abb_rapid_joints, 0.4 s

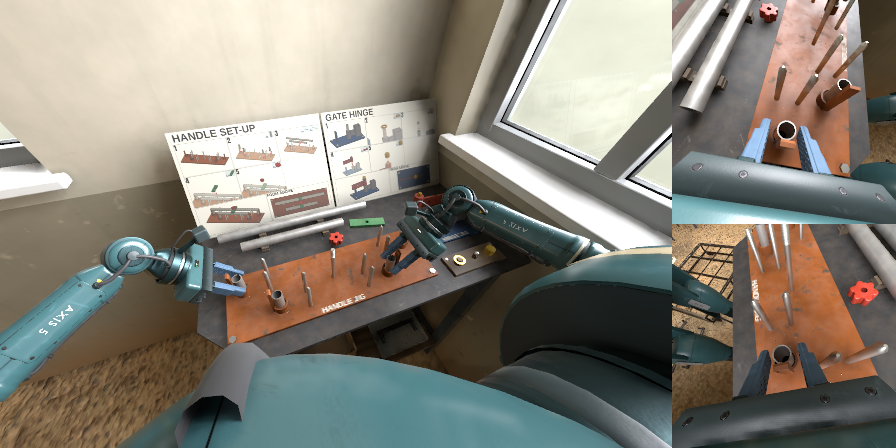R joints 9 63 -20 102 -77 74 -76, 382 -277 52, 1 67 -74, 100 -1 0, 38. L joints 43 39 -53 96 -94 68 -51, 455 83 52, -1 -64 -76, -100 0 1, 38. Torso joints 447. Base. Head -20 45. Camera 106 -28 528, 67 -25 -70, -35 -94 0
T_ROB_R: MoveAbsJ [9.4,62.8,-19.7,102.2,-77.5,74.4,-76.4], vmax, fine, tool0;
T_ROB_R: g_MoveTo 37.9;
T_ROB_L: MoveAbsJ [42.5,39.0,-53.5,96.1,-94.1,68.4,-51.1], vmax, fine, tool0;
T_ROB_L: g_MoveTo 37.9;
Set_torso [447.1];
Set_base [0.0,0.0,0.0];
Set_head [-20.5,44.7];

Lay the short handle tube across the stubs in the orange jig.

T_ROB_R: MoveAbsJ [10.6,65.1,-18.2,104.9,-75.3,75.8,-73.5], vmax, fine, tool0;
T_ROB_L: MoveAbsJ [45.1,39.6,-52.5,98.7,-93.2,70.6,-47.9], vmax, fine, tool0;
T_ROB_L: g_MoveTo 42.8;
Set_base [-0.2,0.0,0.0];
Set_head [-20.4,44.7];
